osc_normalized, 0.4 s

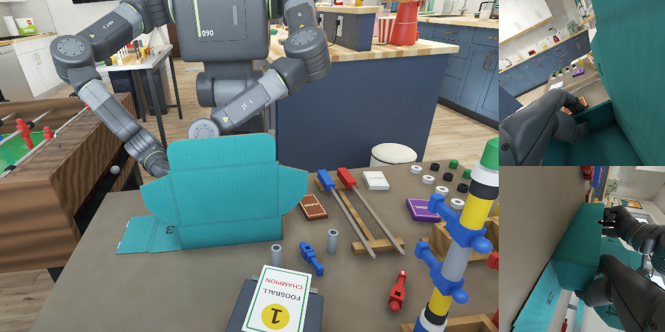R 571 -23 48, 86 12 -50, -8 99 10, 0, tips 15 40 124, 23 52 125, 5 55 124, -10 43 56, -22 42 51. L 508 177 47, 21 27 -94, 23 -95 -22, 5, tips 17 -37 124, 23 -57 124, 6 -57 124, -10 -44 57, -22 -41 51. Base. Camera 1056 201 450, -87 -12 -48, -11 99 -5

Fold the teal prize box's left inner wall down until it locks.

[0.000, 0.000, 0.000, 0.000, 0.000, 0.000, 0.96, -0.038, -0.096, 0.031, 0.009, 0.053, 0.013, 0.001, 0.067, 0.025, 0.000, 0.000, 0.000, 0.000, 0.000, 0.000, 0.000, 0.000, 0.000, 0.000, 0.000, 0.000, 1.00, 0.000, 0.000, 0.000, 0.000, 0.000, 0.000, 0.000, 0.000, 0.000, 0.000, 0.000, 0.000, 0.000, 0.000, 0.000, 0.000, 0.000, 0.000]
